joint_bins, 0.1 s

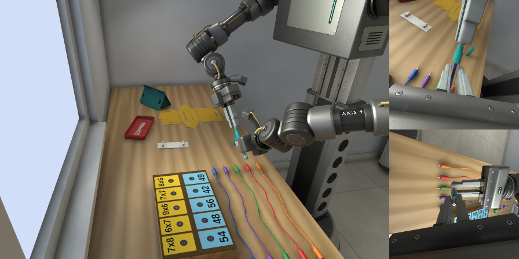R joints 51 15 -64 95 -72 -17 144, 442 49 905, -8 60 -80, -9 79 61, 10. L joints 51 40 -83 94 -39 14 -136, 437 94 853, -10 -80 -59, -99 3 12, 13. Torso joints 818. Base. Camera 935 707 1323, -41 -78 -48, -89 45 3

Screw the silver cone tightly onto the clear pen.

128 128 128 128 128 128 128 0 128 128 128 128 128 128 128 1 128 128 128 128
